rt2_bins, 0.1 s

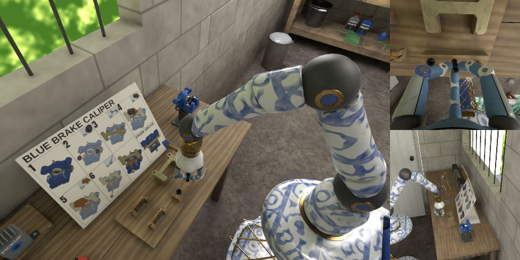R 494 102 77, 2 0 -100, -49 -87 -1, 12, tips 0 -14 145, 13 8 145, -11 7 145. Base. Camera 299 450 786, 30 -58 -76, -85 -52 5

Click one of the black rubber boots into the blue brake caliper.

0 133 117 137 128 116 128 255 128 128 128 128 128 128 128 128 128 128 128 128
